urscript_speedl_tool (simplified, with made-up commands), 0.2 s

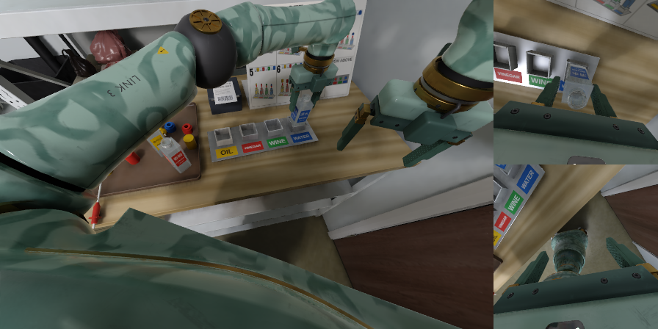R 243 256 177, 0 100 -1, 95 0 -31, 110. L 177 359 425, 1 100 -2, 97 -1 24, 58. Base. Head 18 60. Camera 457, 0 87 50, 100 0 0

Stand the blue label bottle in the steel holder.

right: speedl(in_tool([0.000, 0.000, 0.000, 0.00, 0.00, 0.00]), a=5)
right: rq_move(0)
left: speedl(in_tool([-0.001, 0.000, -0.016, 0.00, 0.00, 0.00]), a=5)
left: rq_move(120)
set_base([0.000, 0.000, 0.00])
set_head([0.00, 0.00])
